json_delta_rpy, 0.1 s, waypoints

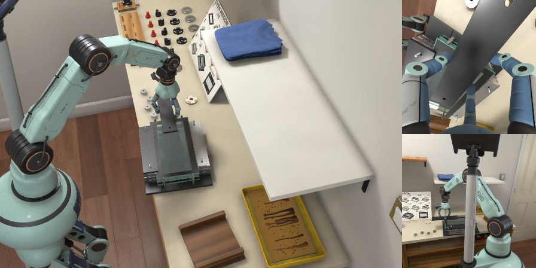R 473 266 125, -7 1 -100, 100 -3 -7, 71, tips 0 -41 149, 37 26 148, -36 26 148. Base. Camera 318 -1151 1491, 14 67 -73, 97 -23 -3

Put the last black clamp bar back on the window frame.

{"arm": {"position": {"x": 21.3, "y": -71.1, "z": 0.5}, "rotation": {"roll": -0.2, "pitch": 0.3, "yaw": 1.7}, "grip": 0.40, "thumb": {"thumb_x": 0.0, "thumb_y": 20.4, "thumb_z": -4.3}, "index": {"index_x": -4.2, "index_y": -11.4, "index_z": -1.2}, "middle": {"middle_x": 4.6, "middle_y": -12.3, "middle_z": -1.3}}, "base": {"forward": 0.0, "left": 0.1, "turn_left": 0.0}}
